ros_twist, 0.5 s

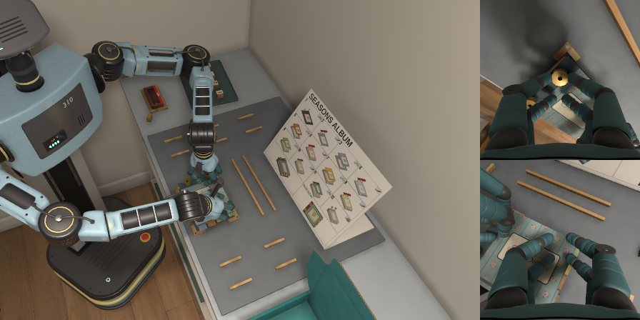R 548 157 73, 6 64 -77, 100 -9 0, 17, tips 19 -16 131, 19 17 131, -19 16 131, -19 -16 131. L 440 214 65, 0 0 -100, 98 21 0, 19, tips 19 18 131, 19 -18 131, -19 -12 129, -19 10 128. Base. Camera 903 -374 1132, -30 53 -79, 84 54 4

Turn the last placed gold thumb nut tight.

right_twist: {linear: {x: 0.000, y: 0.000, z: 0.000}, angular: {x: 0.00, y: 0.00, z: 0.00}}
right_gripper: {position: 0.017}
right_thumb: {thumb_x: 0.000, thumb_y: 0.000, thumb_z: 0.000}
right_index: {index_x: 0.000, index_y: 0.000, index_z: 0.000}
right_middle: {middle_x: 0.000, middle_y: 0.000, middle_z: 0.000}
right_ring: {ring_x: 0.000, ring_y: 0.000, ring_z: 0.000}
left_twist: {linear: {x: -0.033, y: 0.020, z: 0.000}, angular: {x: 0.00, y: -0.01, z: -2.21}}
left_gripper: {position: 0.004}
left_thumb: {thumb_x: 0.000, thumb_y: -0.001, thumb_z: 0.000}
left_index: {index_x: 0.000, index_y: 0.006, index_z: -0.002}
left_middle: {middle_x: 0.000, middle_y: 0.005, middle_z: -0.001}
left_ring: {ring_x: 0.000, ring_y: -0.005, ring_z: -0.001}
cmd_vel: {linear: {x: 0.000, y: 0.000}, angular: {z: 0.000}}
